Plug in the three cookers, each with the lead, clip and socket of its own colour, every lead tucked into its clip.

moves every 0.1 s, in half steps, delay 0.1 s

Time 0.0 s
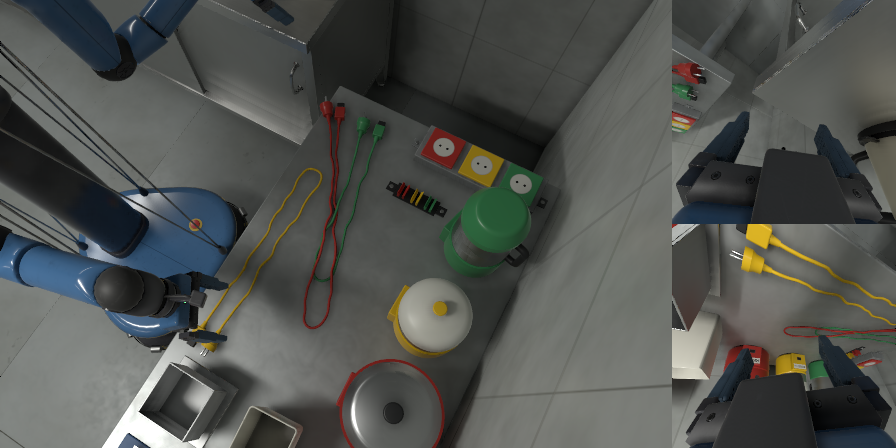C570 R433755295552585498494507600094e328724320 L458755485554584510487497599094e371725426

hold
R498500500498494500500 L499500496502506502500
R498502500494486499495 L499502490505514505496
R496502503490474499500 L496504482510524511500
R494504503486462500495 L494506473516536516497
R494504503482452498500 L493506467519544520500
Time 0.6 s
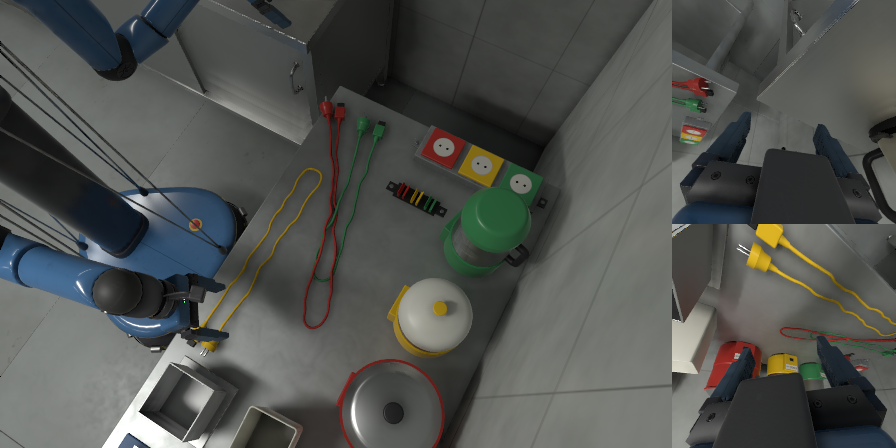C570 R432755296553585501479512597084e328724320 L458756482550586507501491600087e371725426

R492506503480446499495 L493508463521550523497
R493506505480444499500 L491508463521552523500
R493504505479444497495 L491508461521552523497
R492504503479444497500 L491506461521554523500
R490506503477442497495 L489506463521554523496
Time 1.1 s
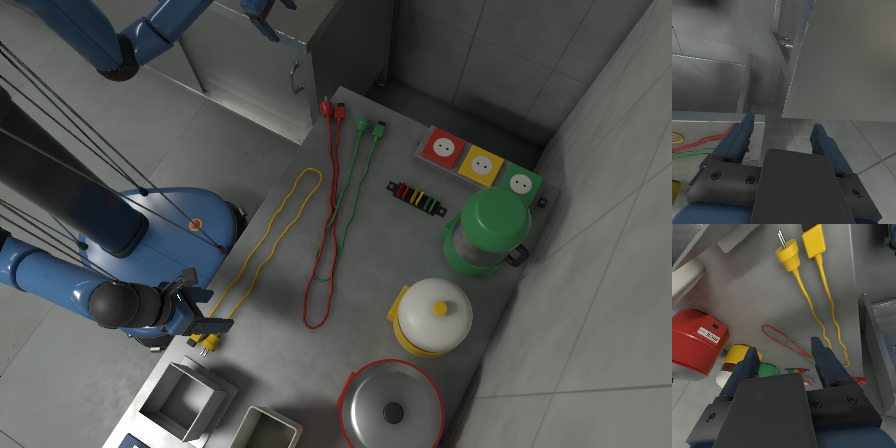C570 R430757297552585511436530570074e327724319 L456758472533594505550478584081e373725425

R490506503477442497500 L489506463521552523500
R490506503479444497495 L491506463519552524497
R490506503479444497500 L491506463519554524500
R490506501479442497495 L489504465519554524496
R490506501479442497500 L487504465519552524500
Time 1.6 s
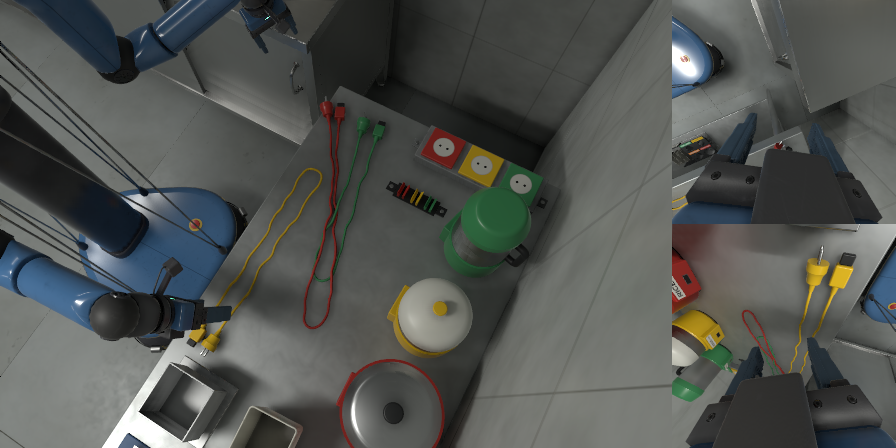C570 R428758297546587520412542520059e329724318 L453760462515598512588481543070e374725424

R490508501479442497495 L489504465521552523496
R490508503479442497500 L489502467522552525500
R490506501479444497495 L488500467520552526497
R490504501479444497500 L488500469519552524500
R488506500479442497494 L490500469519554524496
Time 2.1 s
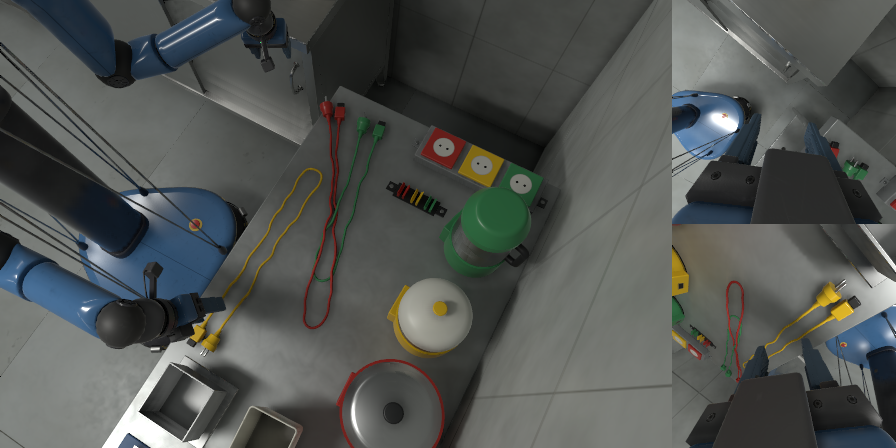C570 R425760298536590525418544463049e332723316 L450760453502596527600500492063e373725422

R488506500481442496500 L490500471520554526500
R488504500481442496495 L488498471520552526497
R490504499481442496500 L488496471520552526500
R490504497481442496495 L488494473518552526496
R488504498481442496500 L486494474518552526500
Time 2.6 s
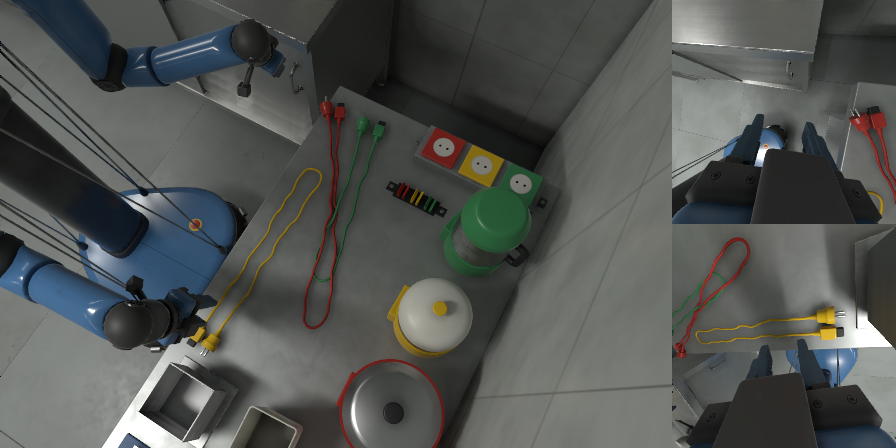C570 R422762297524594525458534416033e336722315 L447760444498588547576532444052e370725419

R488502498481442496495 L487494476520552526497
R489502495481442496500 L487494476520552526500
R489502495483442496500 L485492476518552526496
R489500495484442498500 L485490478518552528500
R489500495482442498500 L483488480518552530497
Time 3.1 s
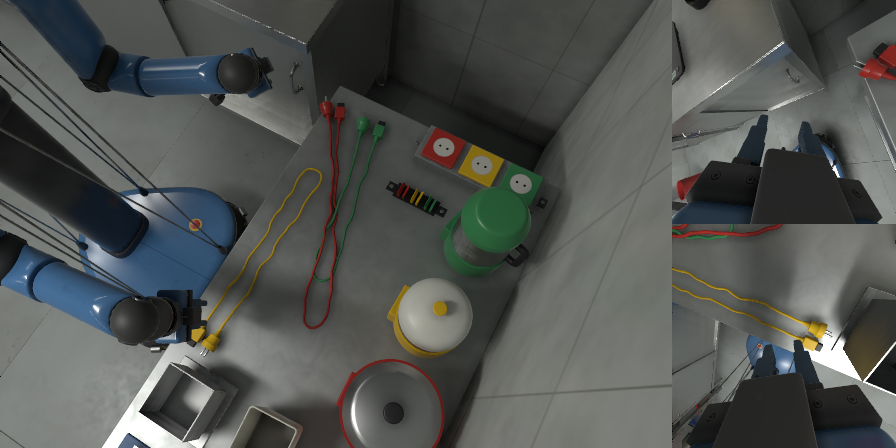C570 R419763296515597521505520402028e337722314 L443758438503580560536555425045e365726419

R489500495484442498500 L483488480518550530500
R487498496484442498497 L483488480518550530500
R487496496484442498497 L481486482518550530500
R489498495484442500500 L478484485516550530500
R489496493484440502500 L476482487516550532500
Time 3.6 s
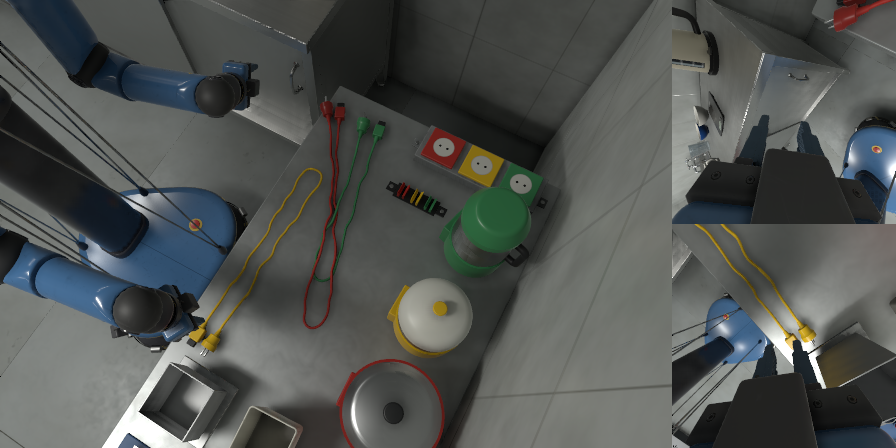C570 R416762295508599511557505418025e338722315 L438754432514571570481571432042e358725422

R487494494486440502500 L476484489516550532500
R487492496486440504500 L477484491514550532500
R489492495486442504500 L475482495512550533500
R489492495486446504500 L473484498512550533500
R489492495489450506500 L473484498511552533500
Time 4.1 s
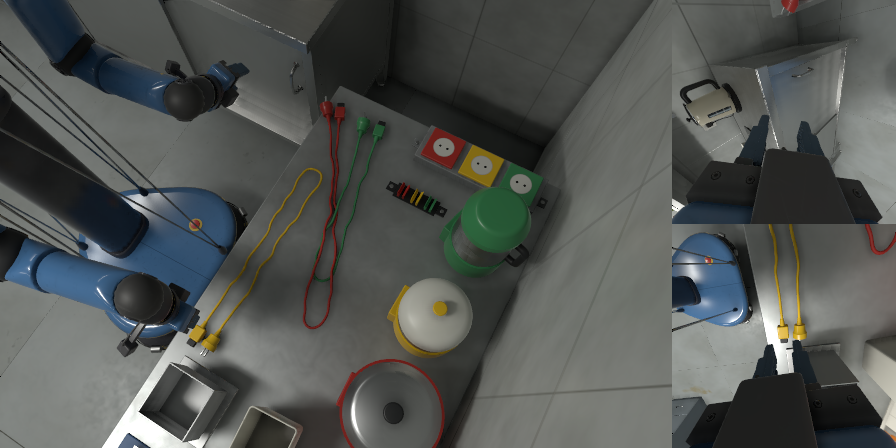C570 R412761293501600499594498465025e338722317 L431749430528567569430563467042e347723430

R494492497493460505500 L474484500511552533500
R495494497494472503500 L474484502511550535500
R498498498496484503500 L476486501511546533500
R498500498 L478486501510542529500
L482490500507534521500
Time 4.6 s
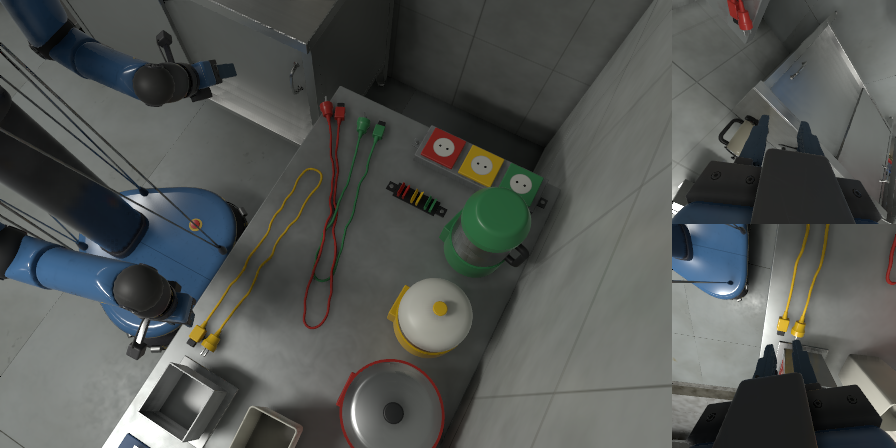C570 R411760293499600494599500488025e338722317 L425745430536571561409541506042e339720436

R500500500 L488494502504524516500
L492496501503514510500
hold
hold
hold
B502502500
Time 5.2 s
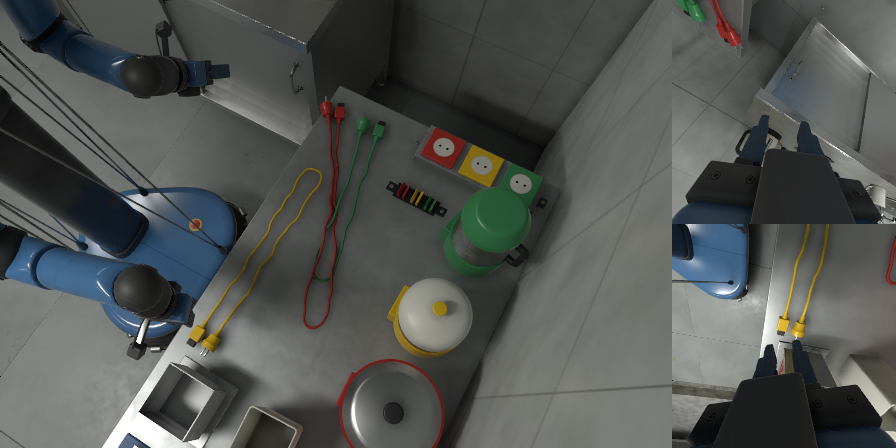C570 R411760293499600494599500488025e338722317 L422744430538573557407531522042e335718439

B507508499
B514516498
B521523497
B527529497
B532535497
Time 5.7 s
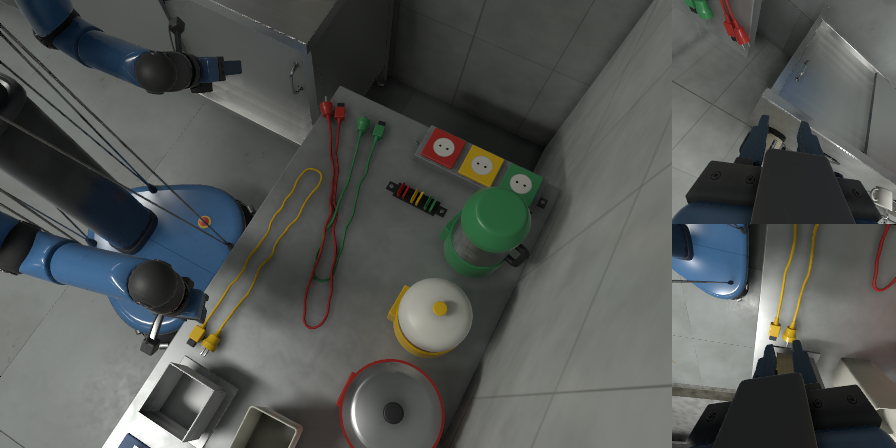C570 R422759296499600495599500487025e349722322 L434744433538573557408531522042e347718443

B536539496
B538540495
B538541495
B536540496
B534538496
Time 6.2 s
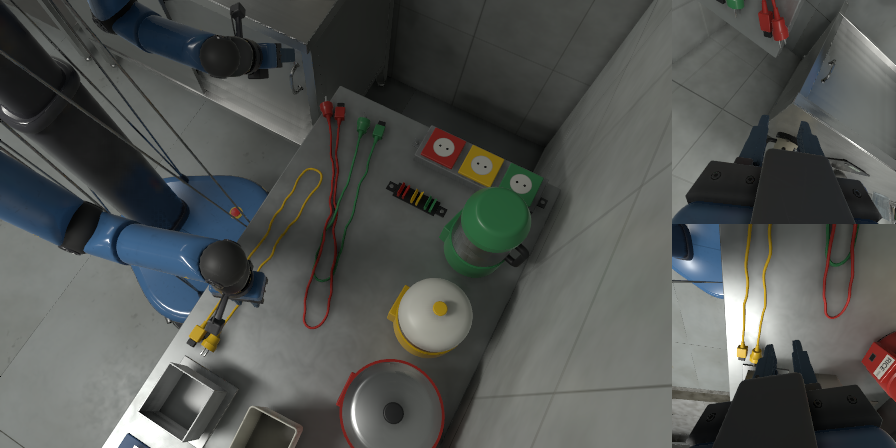C570 R450760304499600494599500486025e377722331 L464744441539573556408531524042e377718452

B532534496
B528530496
B522524497
B515516498
L494496499 B508508499
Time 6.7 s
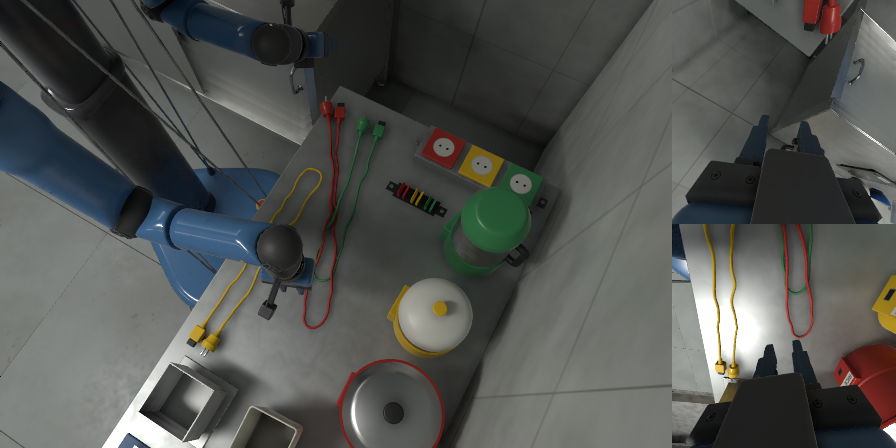C570 R468760309498600494599501484025e393722336 L484744446539573556408530525042e395718458

hold
hold
hold
hold
hold
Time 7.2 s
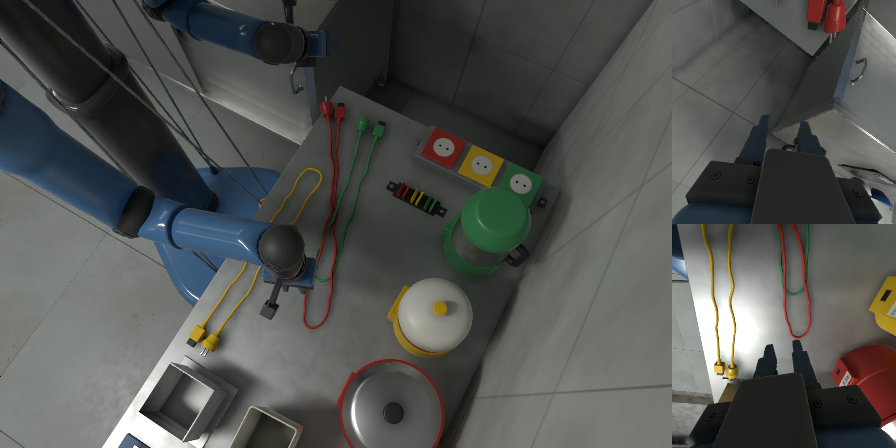C570 R468759309499600495599500484025e396722337 L484744446540573556408531525042e398718458

hold
hold
hold
hold
hold
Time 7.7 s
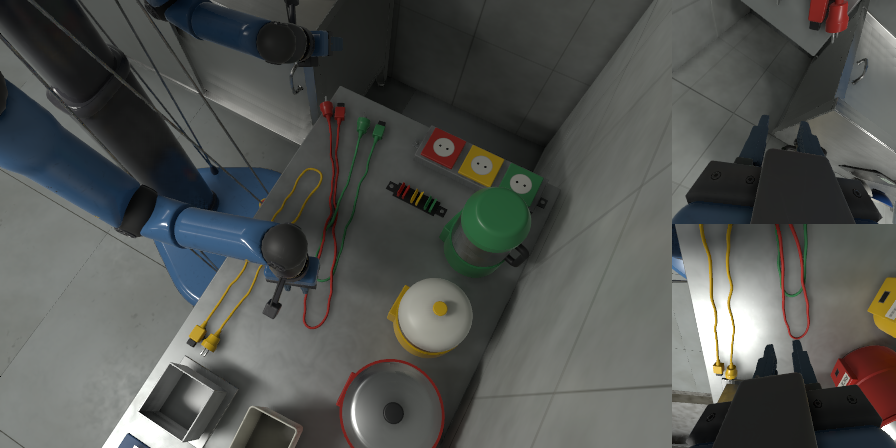C570 R469760310499600494599500484025e396722337 L485744446540573556408531525042e398718459

R500508500e500508500 L500508500e500508500
R502524500e500524500 L502524500e500524500
R500538500e500538500 L502538500e500538500
R500548500e498542500 L500548500e498542500
R500552500e498542500 L498552500e496540503
